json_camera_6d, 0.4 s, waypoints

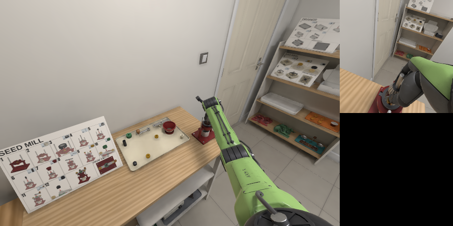R 242 28 882, -17 59 79, 82 -36 45, 15, tips 15 28 124, 16 70 125, 6 45 63, -10 43 56. Base. Camera 1581, 0 -80 -61
{"arm": {"position": [0.242, 0.028, 0.882], "rotation": [-0.548, -0.723, 0.422, 0.818, -0.358, 0.450], "gripper": 0.015, "thumb": [0.015, 0.028, 0.124], "index": [0.016, 0.070, 0.125], "middle": [0.006, 0.045, 0.063], "ring": [-0.010, 0.043, 0.056]}, "base": [0.000, 0.000, 0.000]}

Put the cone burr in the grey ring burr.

{"arm": {"position": [0.241, 0.052, 0.900], "rotation": [-0.569, -0.713, 0.410, 0.803, -0.372, 0.467], "gripper": 0.000, "thumb": [0.016, 0.037, 0.123], "index": [0.016, 0.061, 0.123], "middle": [0.006, 0.045, 0.063], "ring": [-0.010, 0.043, 0.056]}, "base": [0.000, 0.000, 0.000]}
